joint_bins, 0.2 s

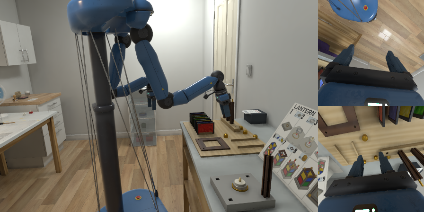R joints 9 12 104 -2 -101 8, 544 -295 150, 24 -8 -97, 31 95 0, 45. L joints 9 -25 134 0 -109 -9, 271 244 110, 0 0 -100, 0 100 0, 94. Torso joints 795. Base. Camera -248 -1283 512, 34 91 -24, 93 -36 -5

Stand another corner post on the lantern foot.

108 141 110 123 132 147 123 128 128 128 128 128 128 255 128 128 128 128
